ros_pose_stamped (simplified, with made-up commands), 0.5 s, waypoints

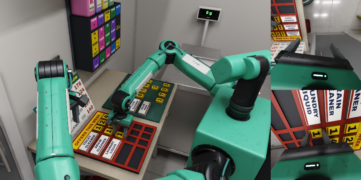R 511 42 932, 0 0 -100, 98 21 0, 43. L 520 360 1211, 0 0 -100, 0 100 0, 110. Camera 65 701 1730, 41 -72 -56, -85 -52 5
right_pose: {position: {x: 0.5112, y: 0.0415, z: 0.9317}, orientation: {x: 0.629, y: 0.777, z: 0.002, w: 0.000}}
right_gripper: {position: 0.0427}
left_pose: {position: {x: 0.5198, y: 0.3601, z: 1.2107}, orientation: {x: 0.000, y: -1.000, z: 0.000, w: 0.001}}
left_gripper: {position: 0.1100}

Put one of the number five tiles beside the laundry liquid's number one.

right_pose: {position: {x: 0.5115, y: 0.0414, z: 0.9331}, orientation: {x: 0.629, y: 0.777, z: 0.001, w: 0.000}}
right_gripper: {position: 0.0577}
left_pose: {position: {x: 0.5202, y: 0.3601, z: 1.2106}, orientation: {x: 0.000, y: -1.000, z: 0.000, w: 0.001}}
